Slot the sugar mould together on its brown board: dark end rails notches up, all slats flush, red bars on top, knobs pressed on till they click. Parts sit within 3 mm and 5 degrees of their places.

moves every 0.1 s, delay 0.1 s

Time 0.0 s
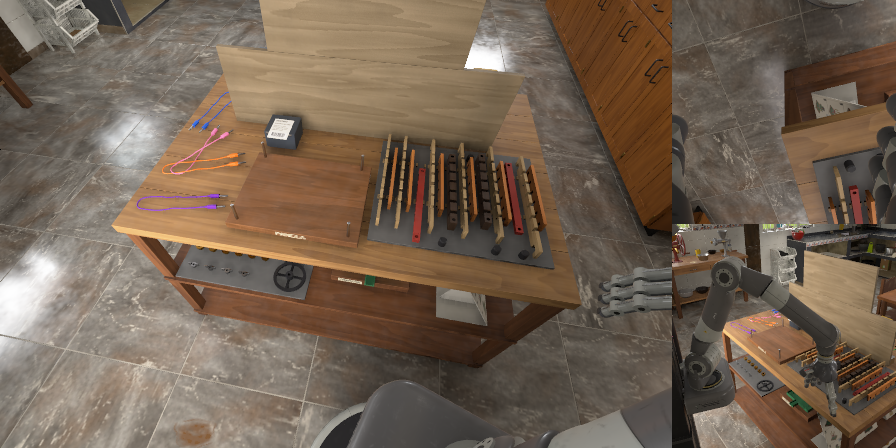C554 R653655308500600500412500547152t500408676i530590678m500590678r470590678e581535263

hold
B500500504
B500500515
B500500530
R499500501 B500500544
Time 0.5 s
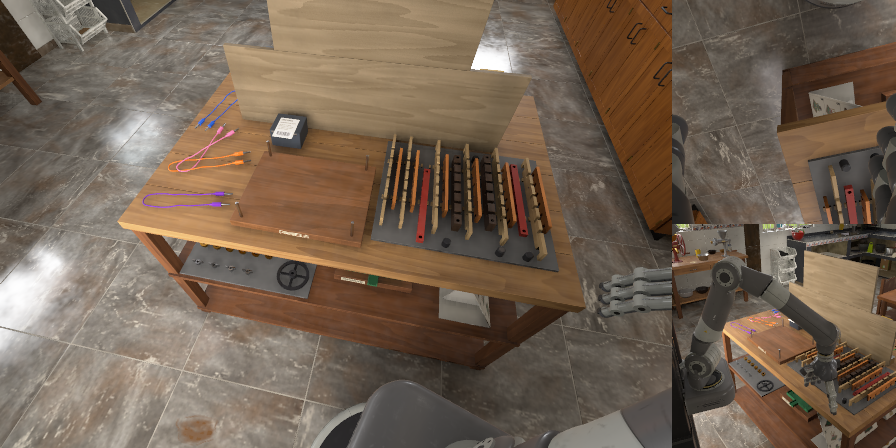C554 R653655308500600500412500547152t500408676i530590678m500590678r470590678e581535262

B500500556
R499500501 B500500564
B500500569
B500500571
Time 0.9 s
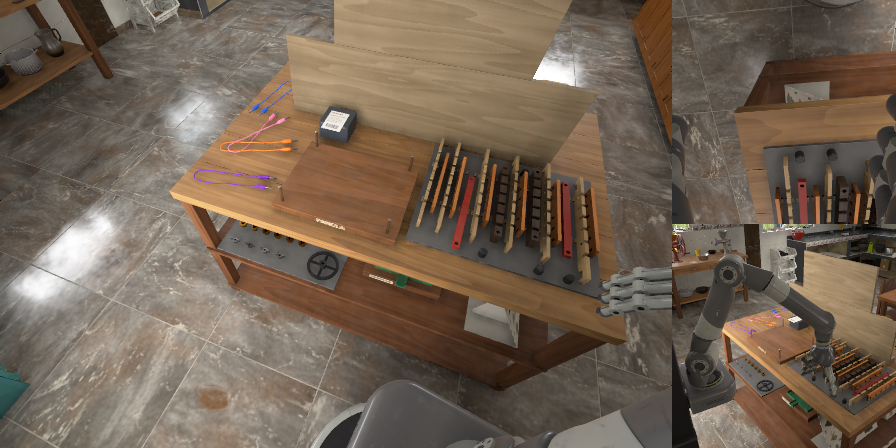C554 R653655308500600500412500547152t500408676i530590678m500590678r470590678e581535263

B500500570
B500500566
B500500558
B500500547
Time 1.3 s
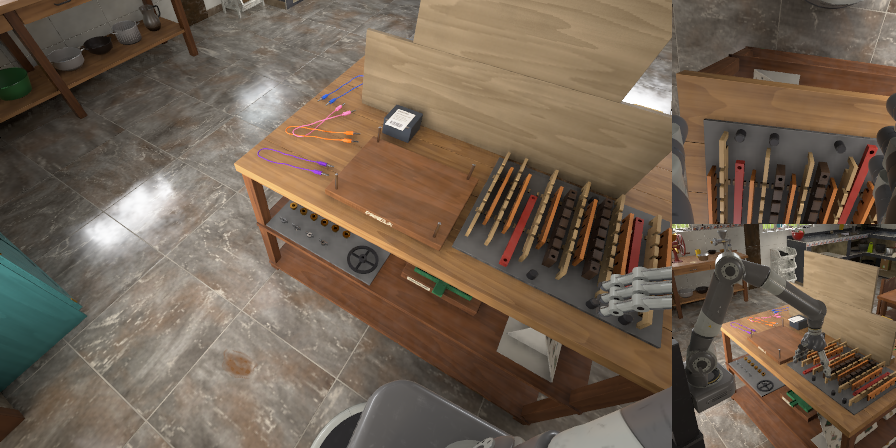C554 R653655308500600500412500547152t500408676i530590678m500590678r470590678e582535262

B500500534
B500500520
R501500499 B502500506
B511500496
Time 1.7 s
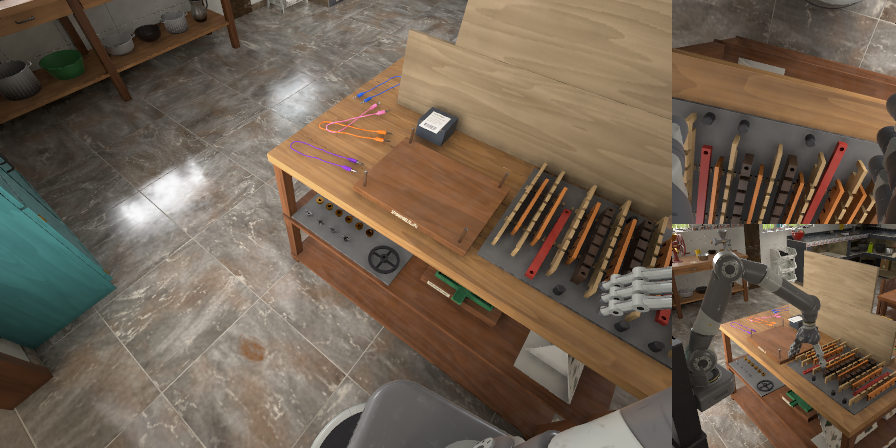C554 R653655308500600500412500547152t500408676i530590678m500590678r470590678e581535263

B524500491
R502501502 B537500487
B548499484
B556499481
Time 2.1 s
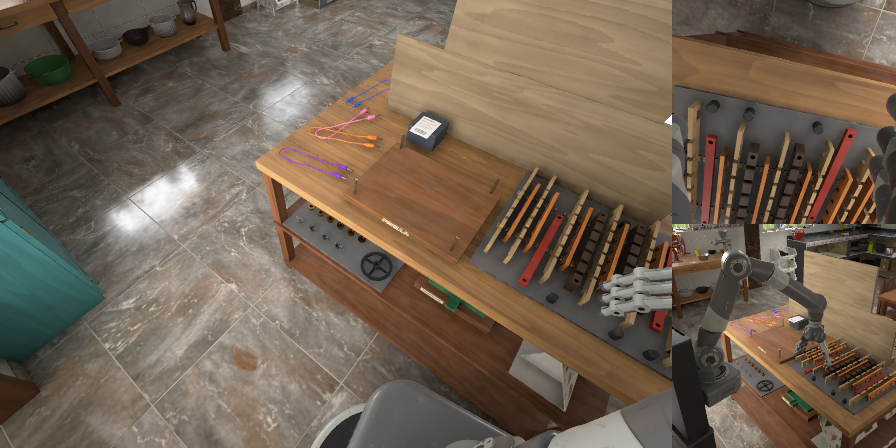C554 R653655308500600500412500547152t500408676i530590678m500590678r470590678e580535260

B560499482
B559499482
B556499482
B549499484
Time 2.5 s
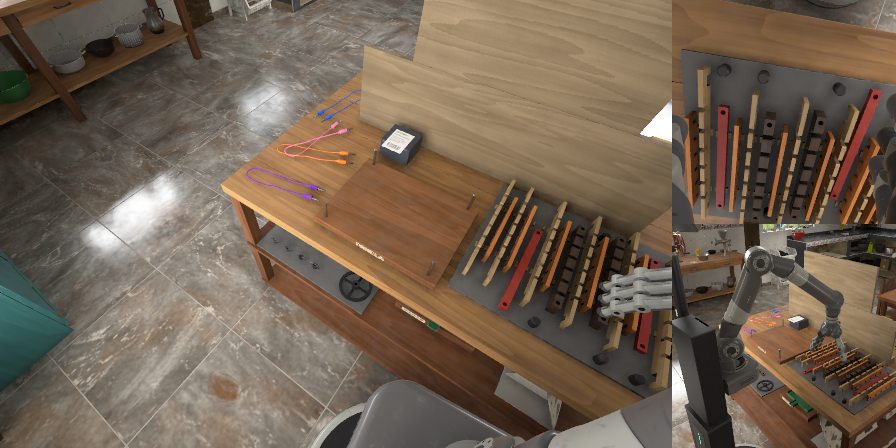C554 R653655307500600500412500547152t500408676i530590678m500590678r470590678e579535260

B539499488
B527500492
B514500497
hold
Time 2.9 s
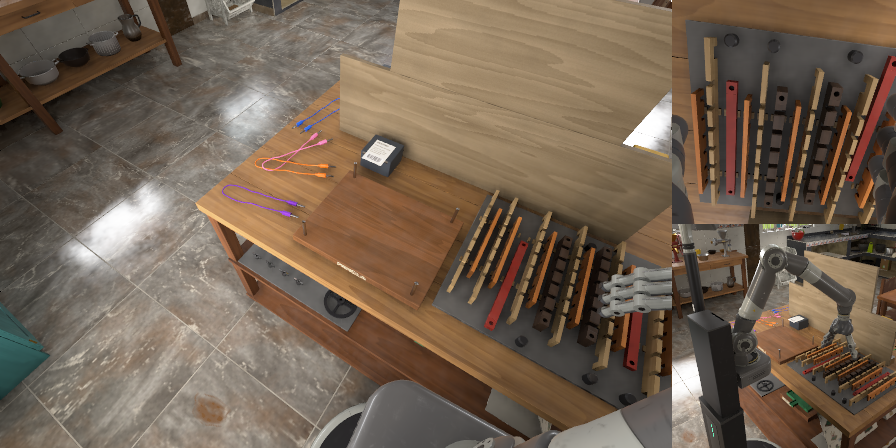C554 R653655307500600500412500547152t500408676i530590678m500590678r470590678e580535261

hold
hold
hold
hold
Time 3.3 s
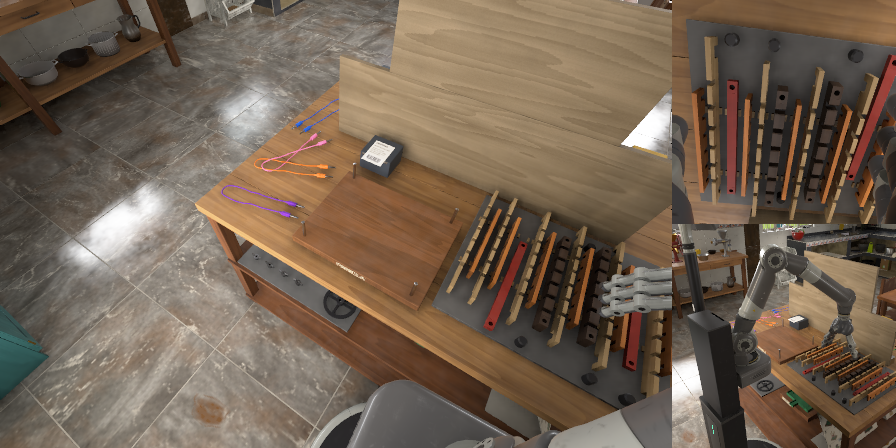C554 R653655308500600500412500547152t500408676i530590678m500590678r470590678e581535263

hold
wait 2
Ri500501500r500501500
Ri500508497r500508497
Ri500517491r500517491
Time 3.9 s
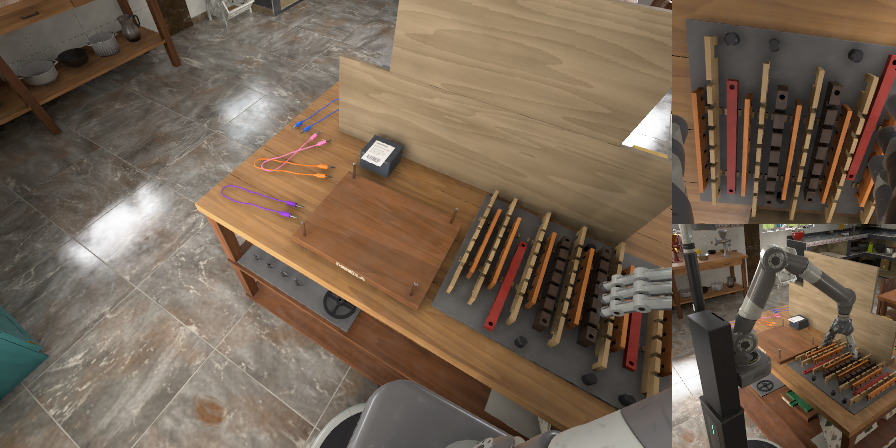C554 R653655308500600500412500547152t500408676i530591678m500590678r470591678e581535263

Ri500528483r500528483
Ri500523485r500523485
Ri500517488r500517488
Ri500509493r500509493
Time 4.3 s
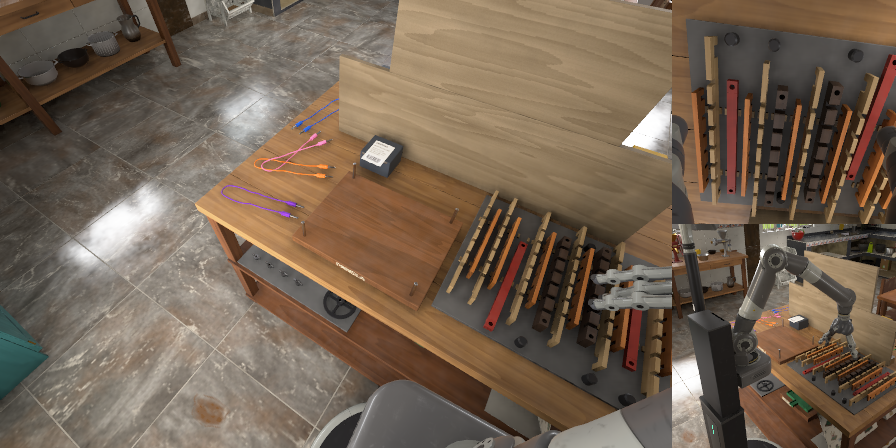C554 R653655308500600500412500547152t500407676i530612667m500590678r470612667e581535263

hold
hold
R503504505t500506500m500494500
R507509511t500512500m500488500
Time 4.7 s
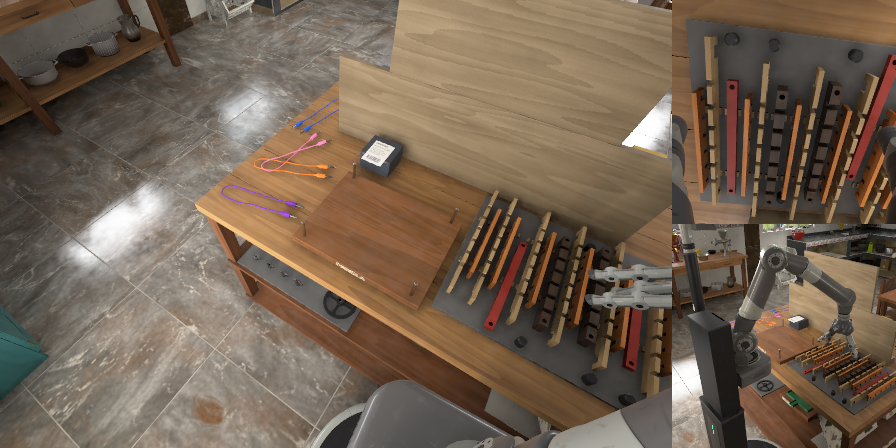C554 R653655308500600500412500547152t500407676i530624658m500590678r470624658e581535263

R509511514500501501500t500511500m500489500
R509511514t500510499m500490499
R509511514501501500500t500508499m500490499
R509511514t500507500m500489500
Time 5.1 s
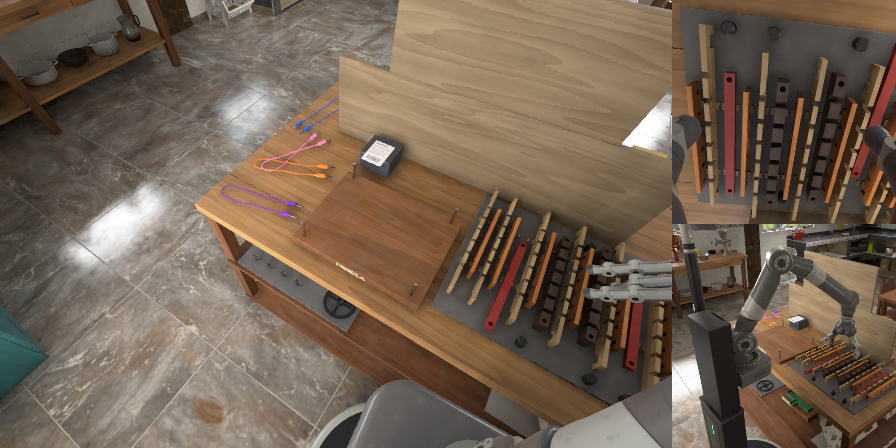C554 R656660313499600500412499548134t500420676i530623658m500577678r470623658e586538267

R509511514t500506500m500488500
R509511514501501500500t500507500m500488500
R508511514501501501500t500507500m500488500
R509511514t500508499m500488500
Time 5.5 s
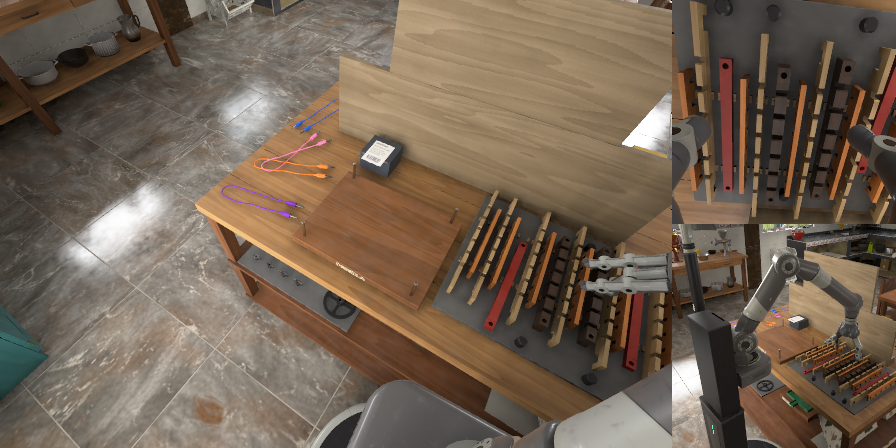C554 R660665319499600501413498549111t500428676i530623658m500562678r470623658e592543272

R509511514t500508499m500488500
R509511514500501500500t500509500m500488500
R509511513t500509500m500488500
R509511513501501500500t500510500m500488500
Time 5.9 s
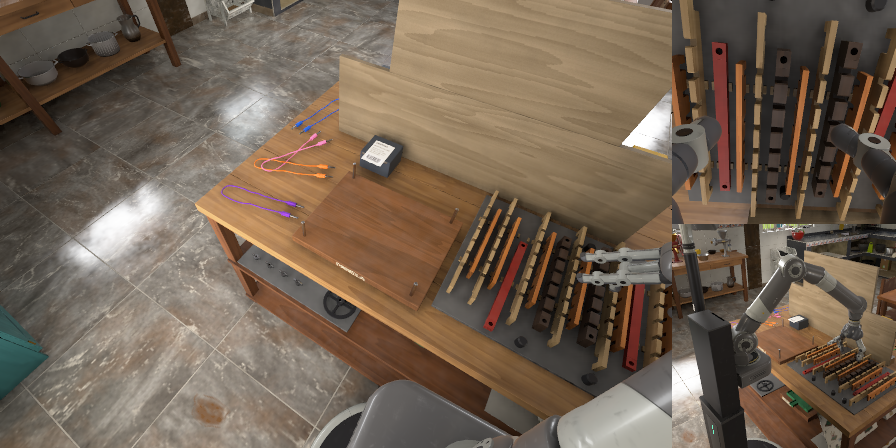C554 R664669326497600501414497550088t500437676i530623658m500548678r470623658e597548277

R509511514t500510500m500488500
R509511514501501500500t500510500m500488500
R508511514t500512500m500488500
R509511514t500512500m500488500
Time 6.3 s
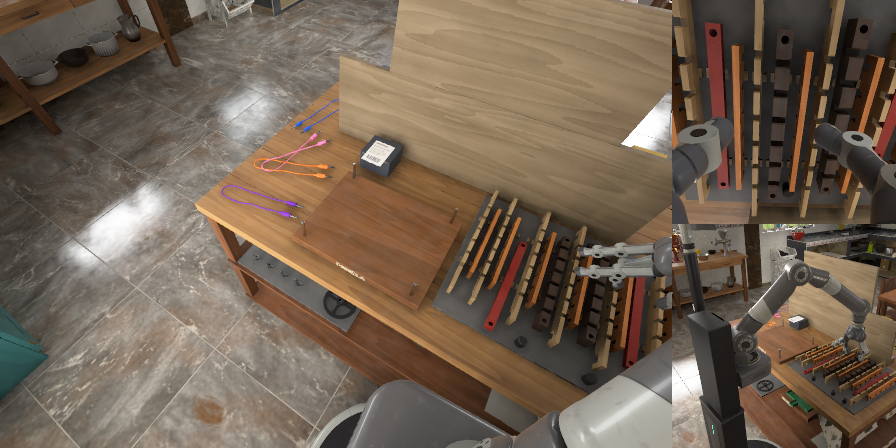C554 R668674332497600502414496551063t500448676i530623658m500534678r470623658e602553281

R509511514501500501500t500512500m500494500
R509511514501501501500t500512500m500495500
R509512514t500512500m500496500
R508512513t500512500
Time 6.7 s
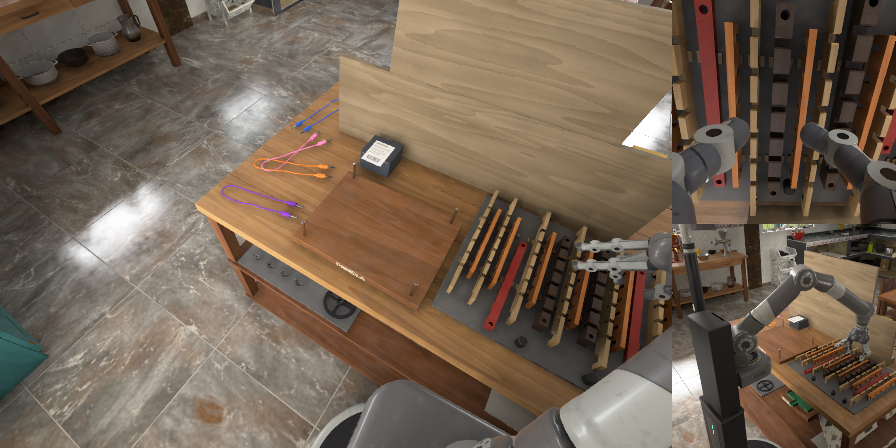C554 R672679338496600502415495552039t500461676i530623658m500523678r470623658e607560285

R507513512501501500500t500512500
R508514512t500503499i500501499m500494498r500501499
R507515510t500513495i500498501m500478491r500498501
R506516509500500500500t500503500i500501498m500499500r500501498
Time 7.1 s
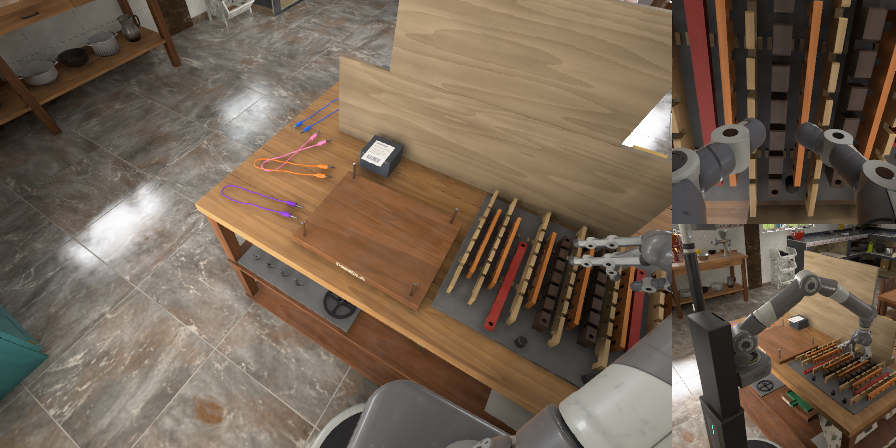C554 R675685344495600503415494553023t500473676i530623658m500519678r470623658e611567289

R505517507t500512497i500500499m500488495r500500499
R504519506t500498502i500506495m500512504r500506495
R503519504t500499501m500510503
R502519503t500497502
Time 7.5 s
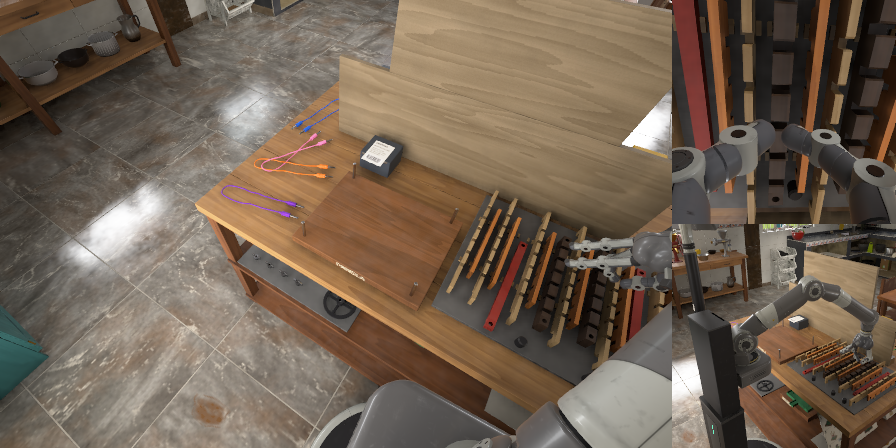C554 R678693347495600503416494553004t500481674i530619662m500508674r470619662e614574293

R501517501501501500500i500503497r500503497
R500514500
R499508500500500500500
Ri500503497r500503497
